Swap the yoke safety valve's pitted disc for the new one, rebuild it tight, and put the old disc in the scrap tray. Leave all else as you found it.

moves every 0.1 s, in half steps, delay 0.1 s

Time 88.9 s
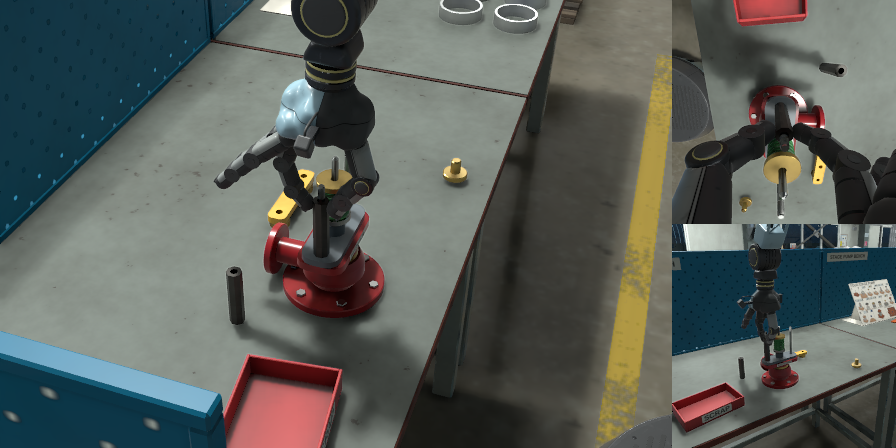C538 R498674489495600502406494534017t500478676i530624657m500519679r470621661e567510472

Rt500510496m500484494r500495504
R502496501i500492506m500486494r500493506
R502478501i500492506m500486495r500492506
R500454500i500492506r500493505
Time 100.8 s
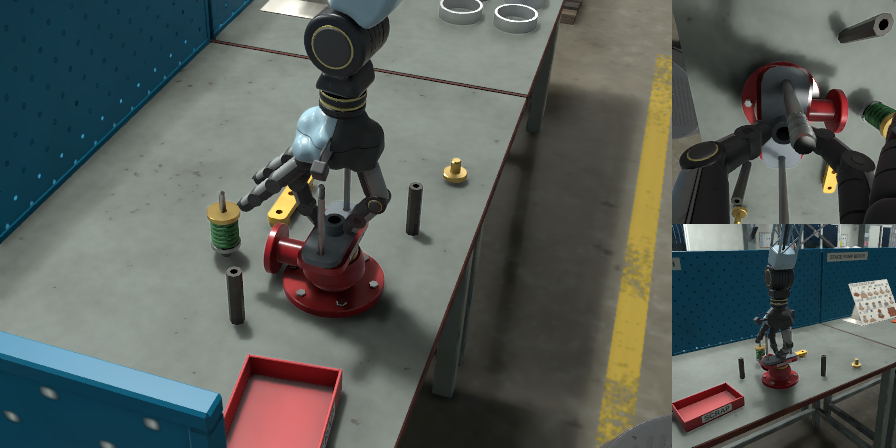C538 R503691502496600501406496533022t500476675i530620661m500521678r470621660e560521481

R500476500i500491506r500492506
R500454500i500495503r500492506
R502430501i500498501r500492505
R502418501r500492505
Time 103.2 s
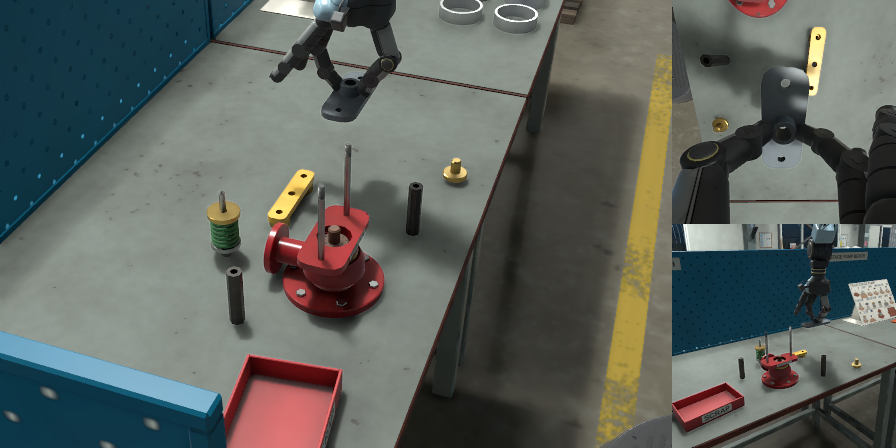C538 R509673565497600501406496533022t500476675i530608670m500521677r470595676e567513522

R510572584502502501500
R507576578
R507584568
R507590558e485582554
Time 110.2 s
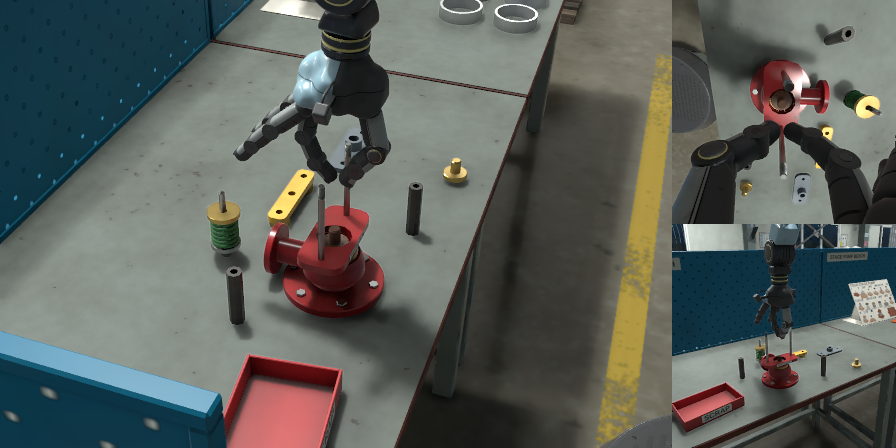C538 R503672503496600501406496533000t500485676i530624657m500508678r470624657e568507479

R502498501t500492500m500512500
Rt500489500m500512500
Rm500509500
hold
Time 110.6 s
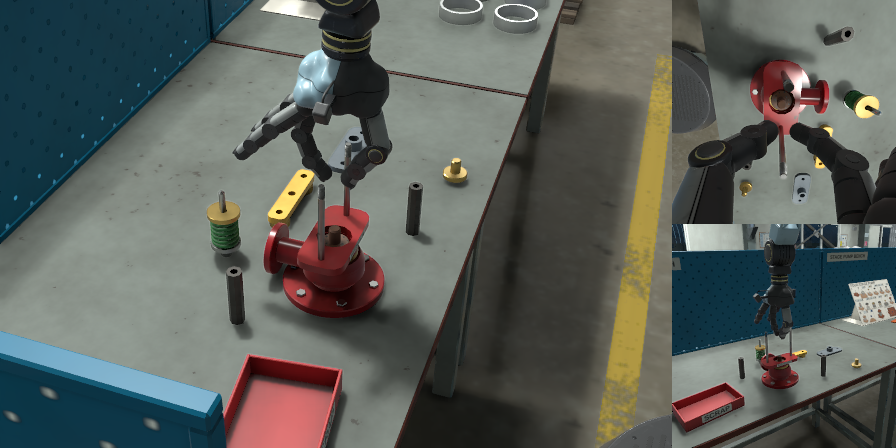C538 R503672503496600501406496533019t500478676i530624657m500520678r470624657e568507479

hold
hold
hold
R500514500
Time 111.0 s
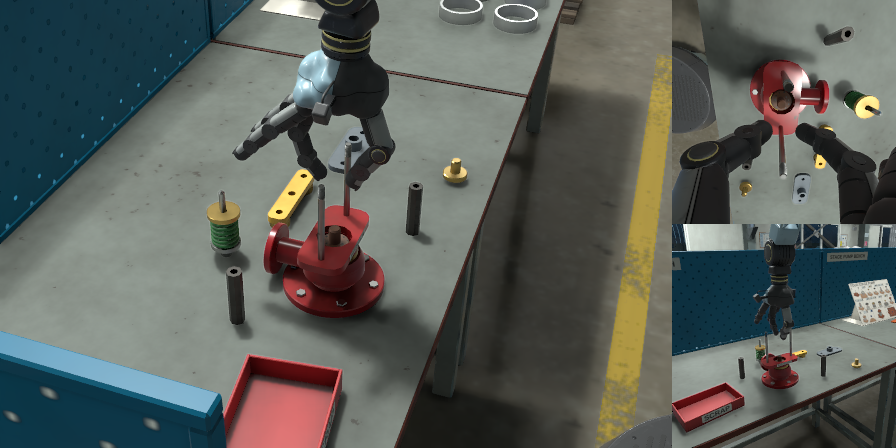C538 R503671503496600501406496533026t500474676i530624657m500524678r470624657e568507479

R500534500
R498564499
R495586496
R498588496
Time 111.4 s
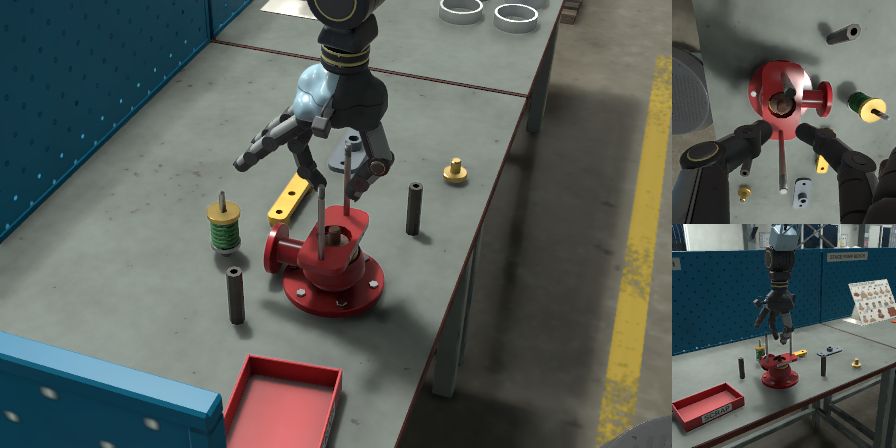C538 R503680502496600501406496533026t500474676i530624657m500524678r470624657e563515480

R498570499t500501500m500499500
R499540502t500505500m500495500
R503518500t500506500m500494500
R500504500t500506500m500494500
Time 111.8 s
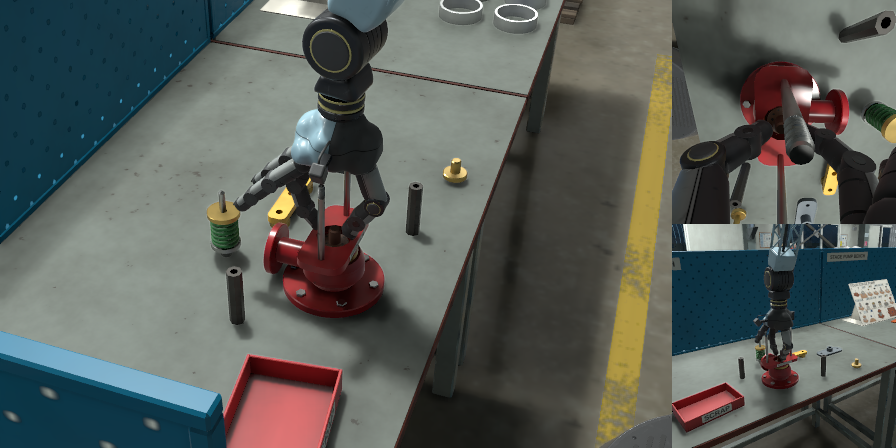C538 R503693502496600501406496533022t500476676i530624657m500522678r470624657e559523482

Rt500501500m500494500
Rt500499500m500494500
Rt500502499m500498499
Rt500507498i500498502m500494497r500498502
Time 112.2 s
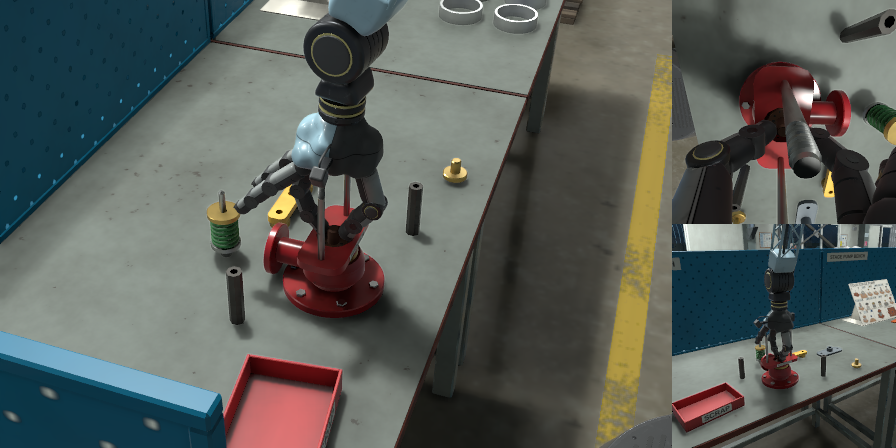C538 R503693502496600501406496533015t500478676i530624657m500516679r470624657e559523482

Rt500511497i500493506m500489495r500493506
R500500500t500512496m500486494
Ri500492506r500492506
Ri500492506m500485494r500492506
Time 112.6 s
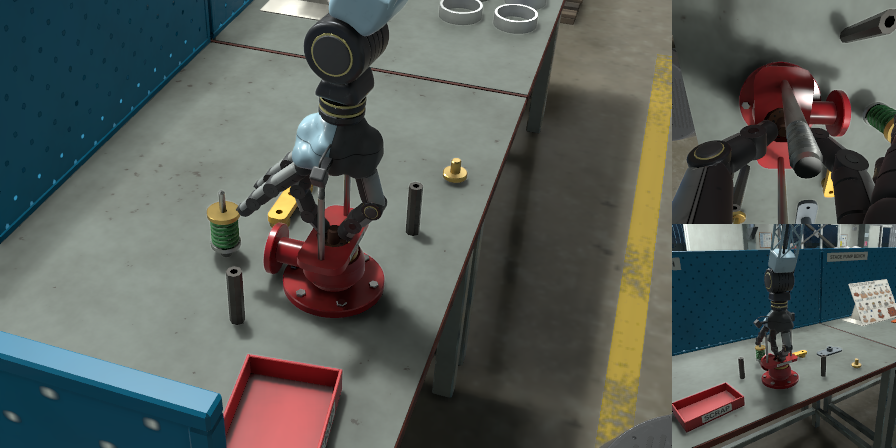C538 R503693502496600501406496533012t500481676i530618662m500516678r470618662e559523482

R500484500i500492506r500492506
R500462500i500492505r500492505
R500434500i500492505r500492505
R502412501i500492505r500492505
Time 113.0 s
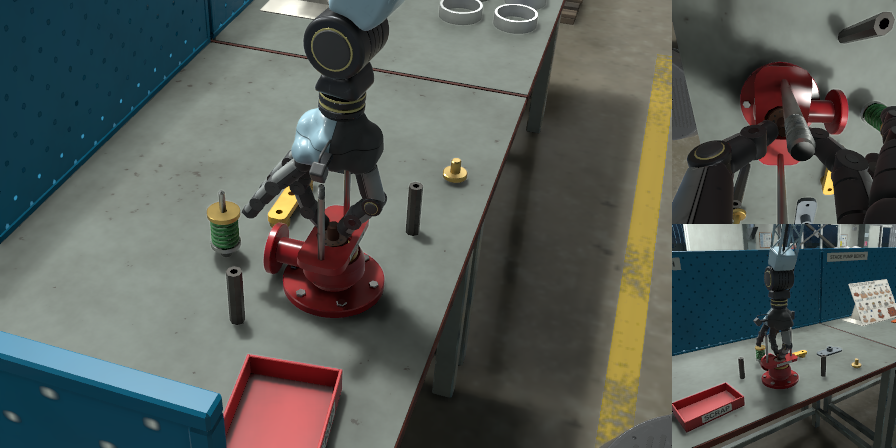C538 R502689502496600501406495533012t500481676i530609669m500516678r470609669e561518481

R503396502i500492505r500492505e544430478
R505390506i500493504r500492504e548428478
R509388512e553426489
R510388520
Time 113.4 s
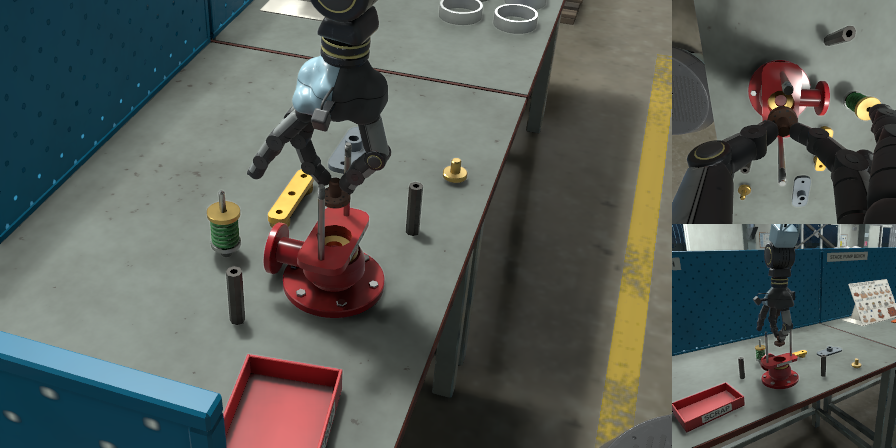C538 R503668503495600501406495533012t500481676i530600674m500516678r470599675e571502479

R521396535i500498501r500497501
R529410549
R542448568
R548488583
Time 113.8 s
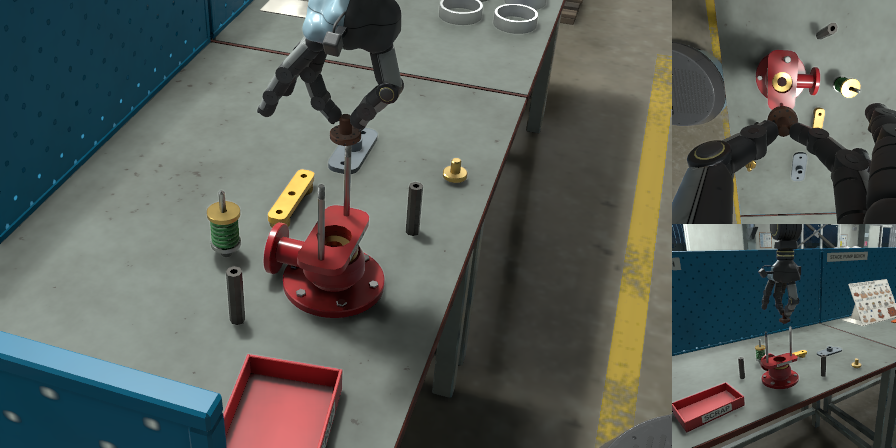C538 R508648510495600501406495533012t500481676i530598675m500516678r470596676e582489483

R553532586
R549556581
R545574573501500498500
R540580570
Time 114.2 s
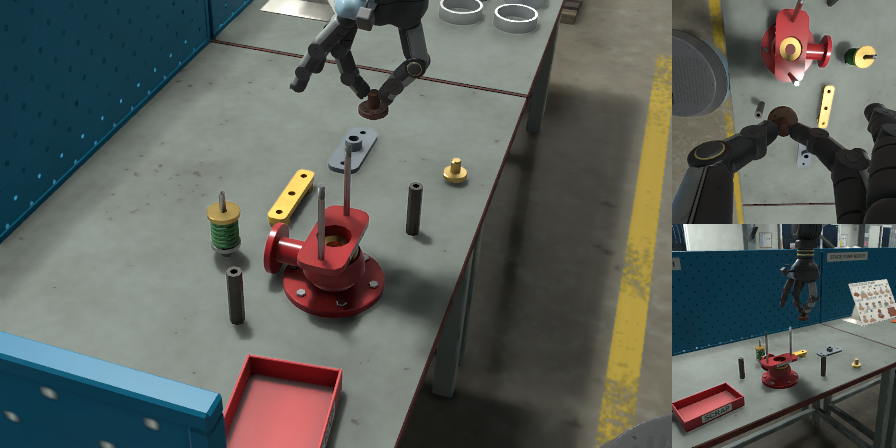C538 R518655527496600501406496533012t500481676i530598675m500516678r470596676e579492496

R538586563
R538588560
R536590556
R532592554
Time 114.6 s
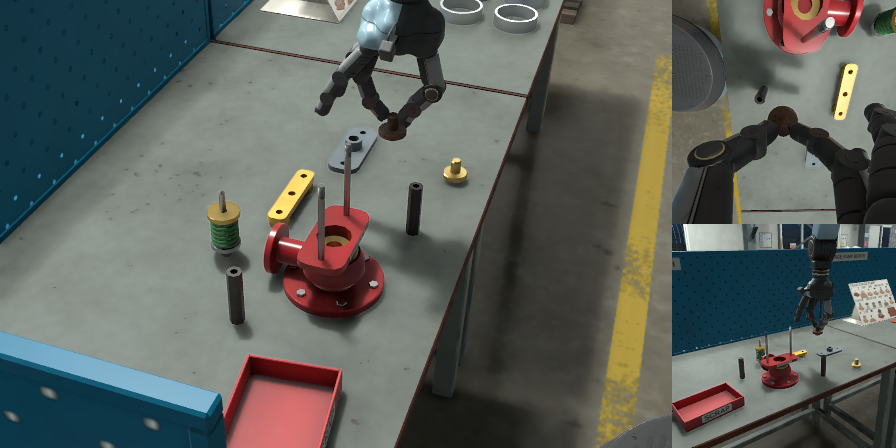C538 R526673540496600501406496533012t500481676i530598675m500516678r470596676e572502511

R530594550
R529596549
R526596542
R523594537
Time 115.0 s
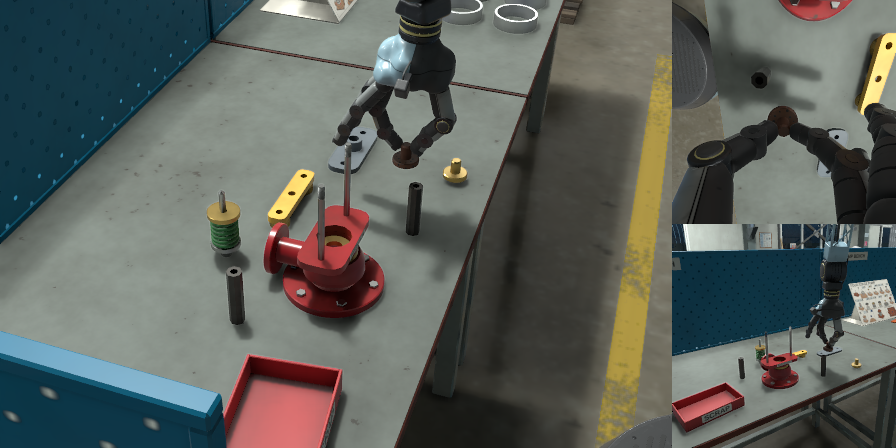C538 R532693551496600501406496533012t500481676i530598675m500516678r470596676e566517527

R515578523
R506556512
R502532501
R500516500
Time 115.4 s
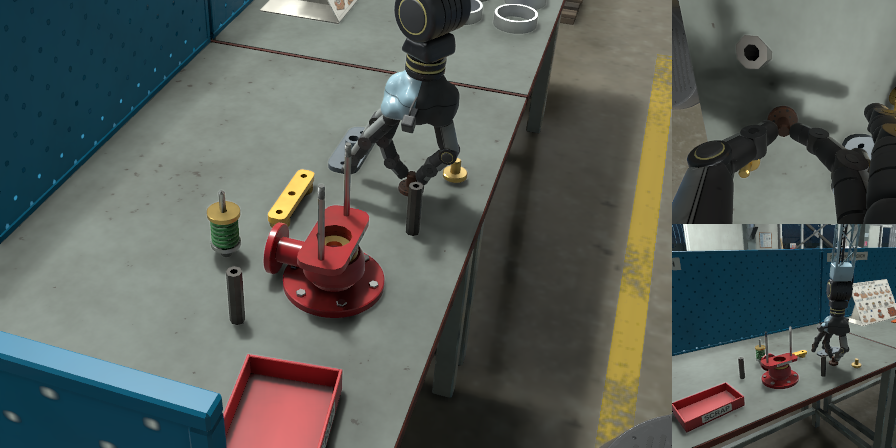C538 R534708555496600501406496533012t500481676i530598675m500516678r470596676e564528535

R502506501
R502502501
hold
hold
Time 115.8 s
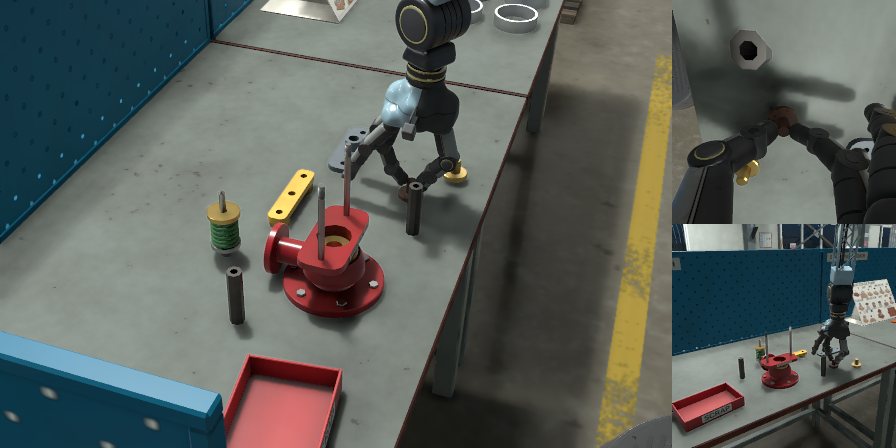C538 R535709555496600501406496533011t500481676i530598675m500516678r470596676e563529536

Rt500507498i500499500m500490497
R500500500t500502499i500499500m500498499
Rt500499500i500501500m500501500
Ri500501500
R500500500t500499500
R502496501t500499500m500501500
R505480504t500496500m500503500
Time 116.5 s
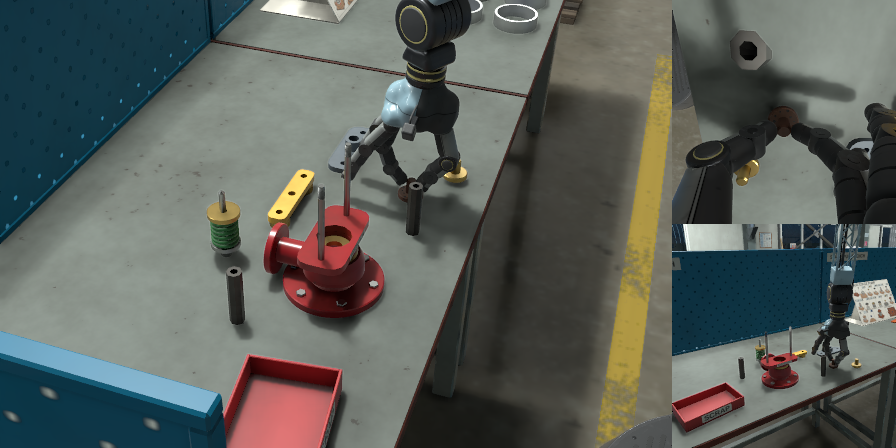C538 R535709555496600501406496533016t500479676i530598675m500518678r470596676e564528536

R514462511t500498500i500505497m500502500r500505497
R537446527t500495500i500510494m500504500r500511494
R561444545500502500500i500515491m500504500r500519489
R576454559i500516490r500519488
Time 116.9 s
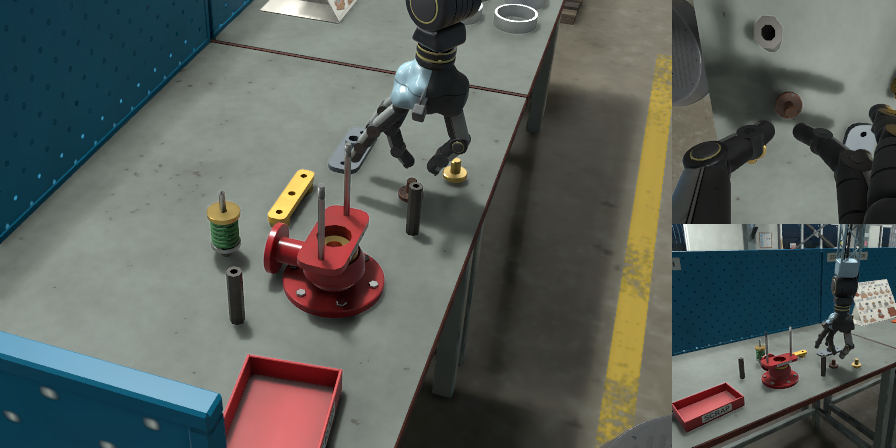C538 R541700560496600502406495534023t500475676i530607670m500522678r470605671e570519540

R580474559i500514490r500517489
R563498546i500510492r500510492
R539516529i500508493r500507495
R518516513r500504497
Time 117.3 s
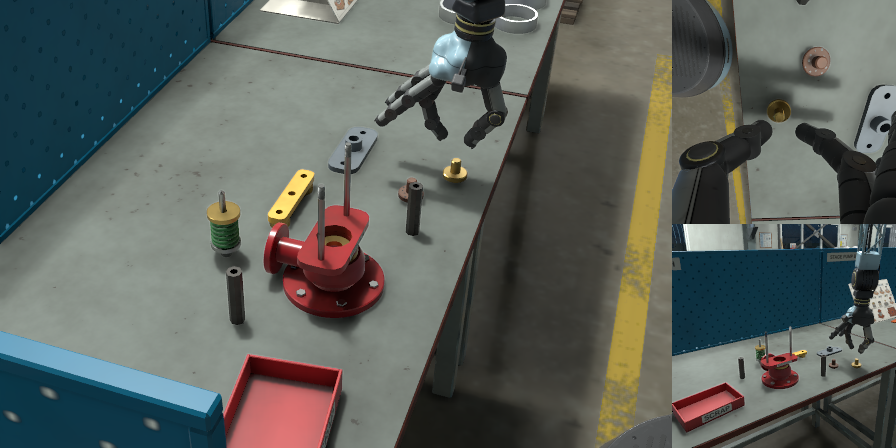C538 R554698570495600501406495534026t500474676i530621660m500524678r470622659e578516552

R506508505
hold
hold
R497522498r500501499
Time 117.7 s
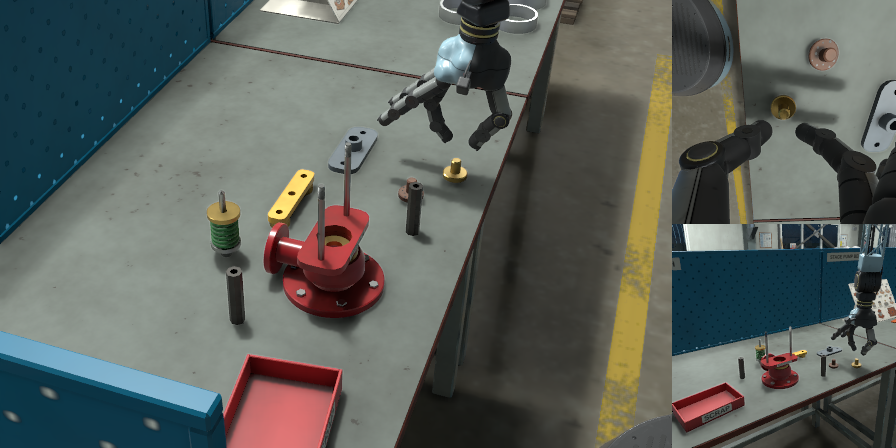C538 R555699570496600502406495534026t500474676i530624657m500524678r470624658e578516553

R495542494
R496552495
R497544498t500502500m500498500
R500528500t500505500m500494500
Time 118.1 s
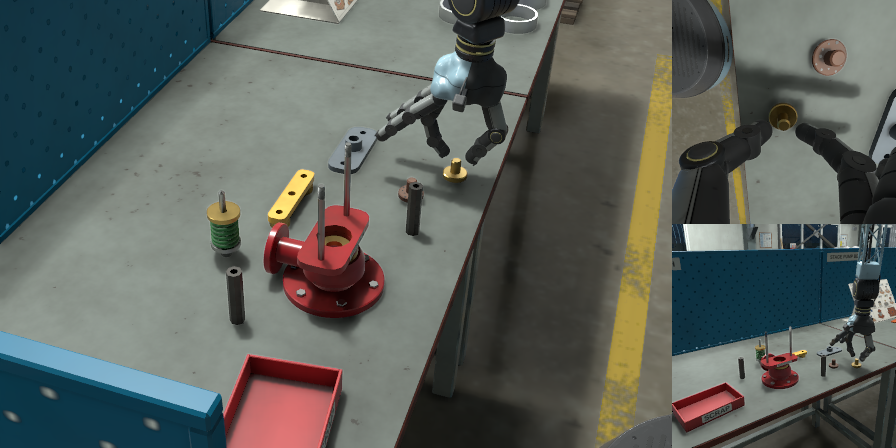C538 R554708569496600501406496534026t500474676i530624657m500524678r470623658e575525555

R500514500
Rt500505500m500494500
Rt500505500m500494500
Rt500505500m500494500
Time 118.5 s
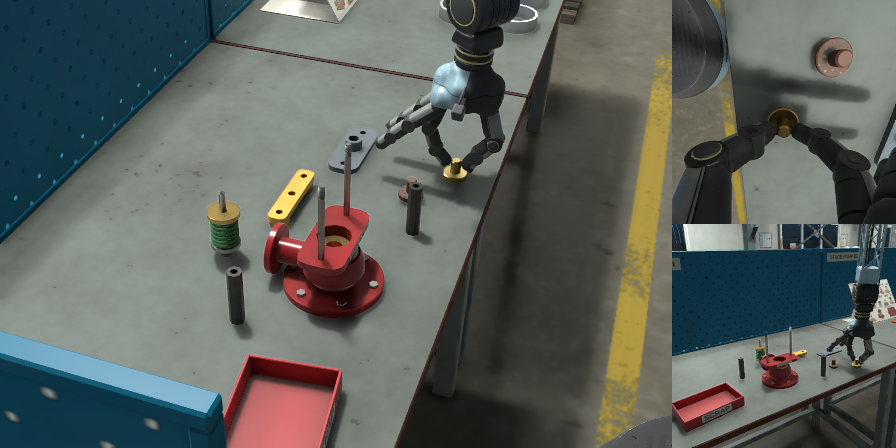C538 R554710569496600502406496534015t500479676i530624657m500517679r470623658e575526556

Rt500502499m500497498
Rt500505498i500497503m500492496r500499501
Rt500508496i500493506m500486493r500495504
Rt500510496m500484494r500491507
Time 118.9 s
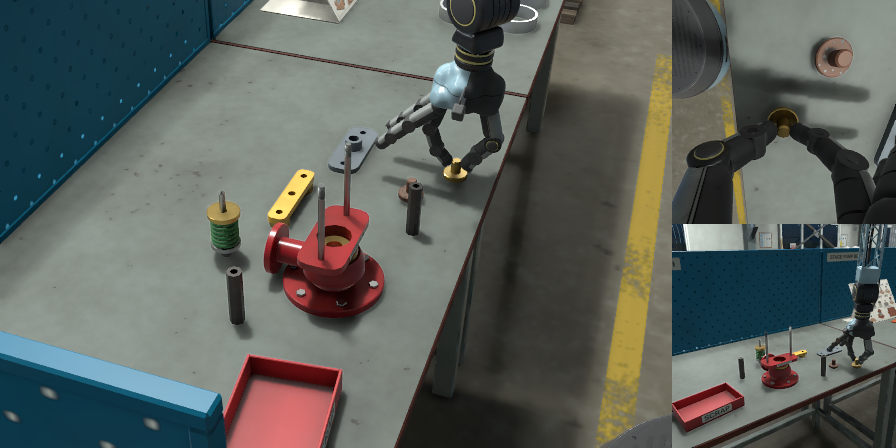C538 R554710569496600502406496534012t500480676i530622659m500516678r470622660e575526556

Ri500492506r500491507
R500496500i500492506r500492506
R498478496i500492506m500485494r500492505
R494454491i500492505r500492505
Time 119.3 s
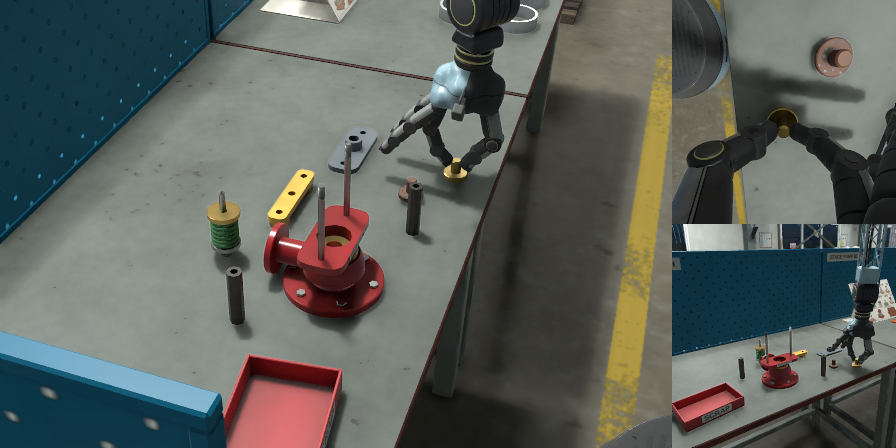C538 R554708569496600501406496534011t500481676i530612667m500516678r470611668e575525555

R484428478i500492505r500492505
R475412464i500492505r500492505e501426421
R464404454i500492505r500492504e500422406
R461404449
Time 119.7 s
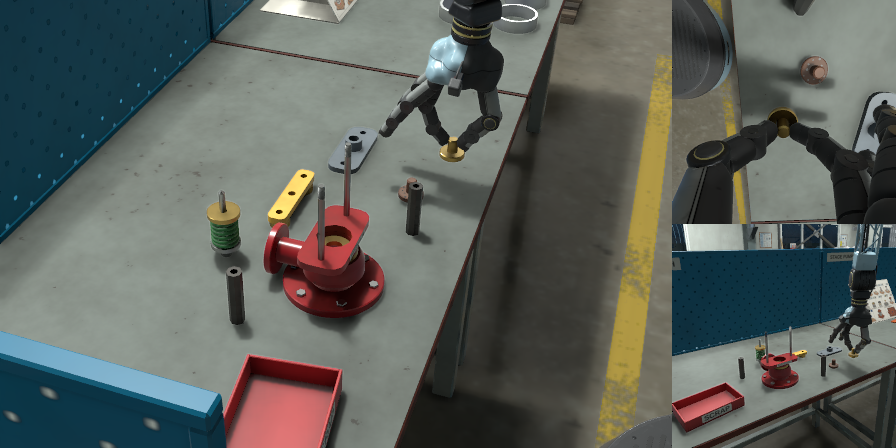C538 R549692563495600502406495534011t500481676i530603673m500516678r470602673e576511542

R459408447
R459410445i500499500r500496502
R457414443
R456414442
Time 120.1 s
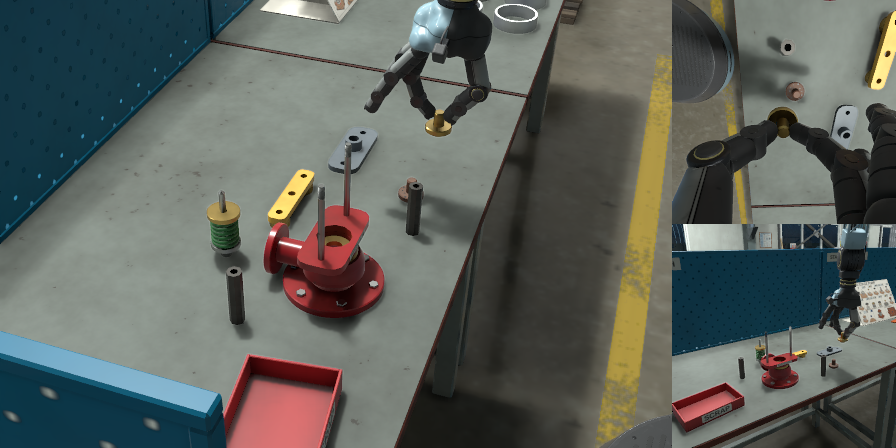C538 R541673552496600502406495534011t500481676i530599675m500516678r470596676e579497523

R454418441i500497501r500498501
R452420437
R450424433
R447428431i500497501
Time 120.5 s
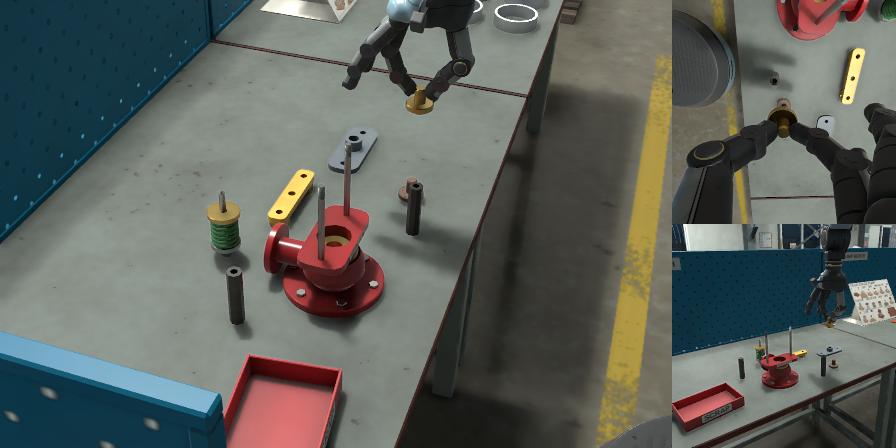C538 R531657539496600502406495534011t500481676i530597675m500516678r470595676e583488505

R445434430
R443442426
R439454420e504496434
R436470418e495508436
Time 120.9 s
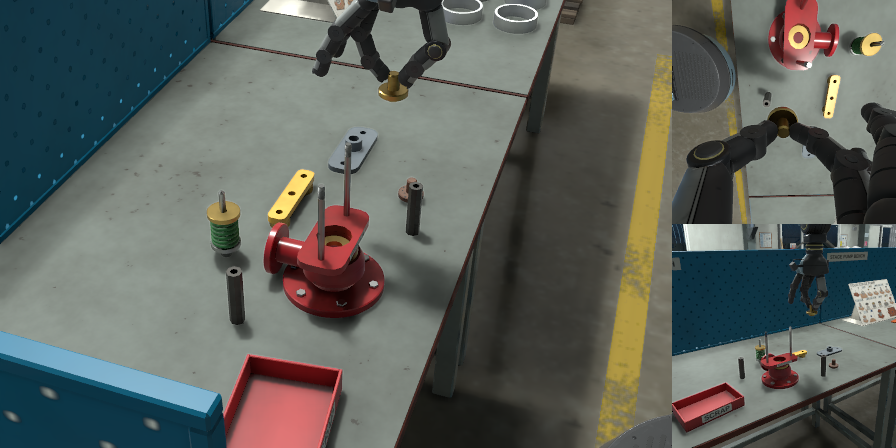C538 R519645524496600502406496534011t500481676i530595676m500516678r470595676e586484490

R435500417e479526445
R440532423e464542454
R450564436e452556467
R462586450499498502500e445564480
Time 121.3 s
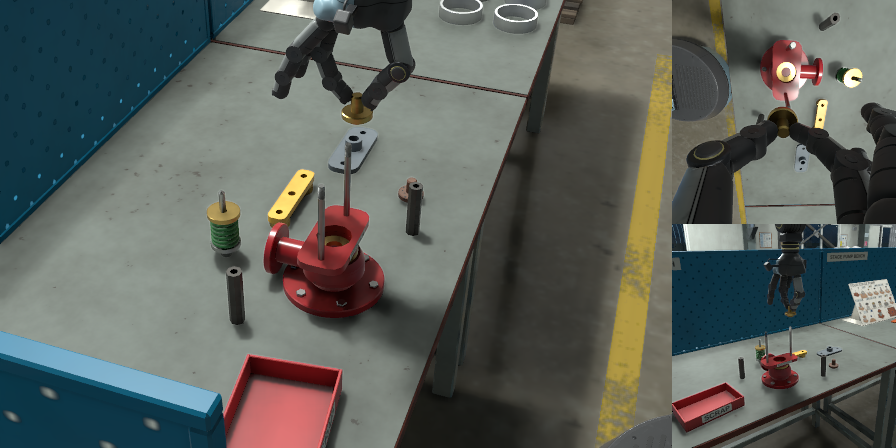C538 R507650508497600502406496534011t500481676i530595676m500516678r470595676e580492480

R475600467
R485606479
R491608488
R495606494
